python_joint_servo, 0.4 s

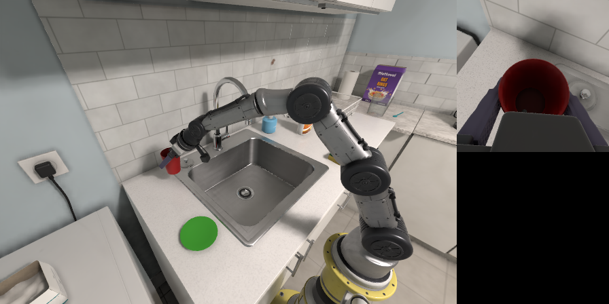R joints -21 32 6 81 0 18 0, 619 235 271, 63 24 -74, 36 -93 0, 64. Camera 65 440 685, 61 -56 -57, -67 -74 0
arm.servo_j([-0.364, 0.556, 0.109, 1.417, -0.005, 0.322, 0.002])
arm.gripper.move(0.064)

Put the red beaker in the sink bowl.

arm.servo_j([-0.259, 0.364, 0.199, 1.672, -0.027, 0.171, 0.024])
arm.gripper.move(0.060)
